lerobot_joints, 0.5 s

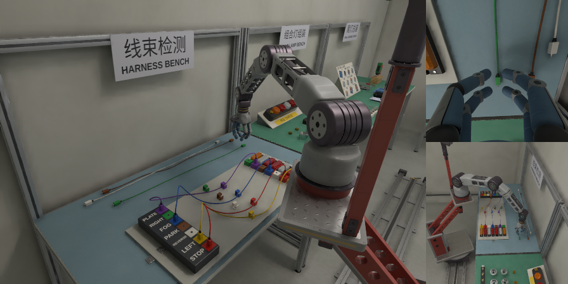R joints 53 71 61 -2 47 -29, 602 -582 873, -2 -2 -100, 92 -39 -1, 17, tips 19 -17 147, 18 17 146, -18 17 147, -18 -17 147. Torso joints 566. Base. Camera 236 792 1527, 32 -84 -44, -93 -38 3
{"j1.pos": 53.4, "j2.pos": 70.9, "j3.pos": 61.4, "j4.pos": -2.1, "j5.pos": 47.4, "j6.pos": -28.8, "grip.pos": 14, "thumb_x.pos": 18.6, "thumb_y.pos": -17.0, "thumb_z.pos": 146.9, "index_x.pos": 18.4, "index_y.pos": 16.5, "index_z.pos": 146.2, "middle_x.pos": -18.4, "middle_y.pos": 17.0, "middle_z.pos": 146.9, "ring_x.pos": -18.4, "ring_y.pos": -16.9, "ring_z.pos": 146.6, "t1.pos": 566.1, "forward.pos": 0.0, "left.pos": 0.0, "turn_left.pos": 0.0}

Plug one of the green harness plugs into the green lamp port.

{"j1.pos": 53.7, "j2.pos": 74.6, "j3.pos": 58.2, "j4.pos": -2.0, "j5.pos": 46.7, "j6.pos": -28.3, "grip.pos": 14, "thumb_x.pos": 18.7, "thumb_y.pos": -17.1, "thumb_z.pos": 146.9, "index_x.pos": 18.4, "index_y.pos": 16.6, "index_z.pos": 146.2, "middle_x.pos": -18.4, "middle_y.pos": 17.1, "middle_z.pos": 146.9, "ring_x.pos": -18.4, "ring_y.pos": -17.8, "ring_z.pos": 146.5, "t1.pos": 566.2, "forward.pos": 0.0, "left.pos": 0.0, "turn_left.pos": 0.0}
